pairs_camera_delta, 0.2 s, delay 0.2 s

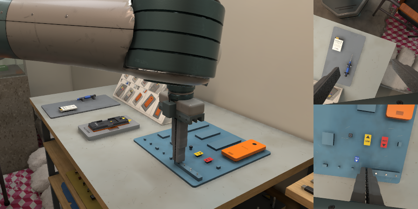R 58 137 731, 0 94 33, 54 28 -79, 3. L -454 -252 1156, -1 94 33, -87 -17 47, 128. Base. Camera 402, 0 -94 -33

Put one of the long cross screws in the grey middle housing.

R: position x=-20 y=-64 z=+12 rotation rx=+0.0 ry=+0.0 rz=-0.1 grip=-3 | L: position x=+0 y=+0 z=+0 rotation rx=+0.0 ry=+0.0 rz=-0.1 | base forward=+0 left=+0 turn_left=+0.0
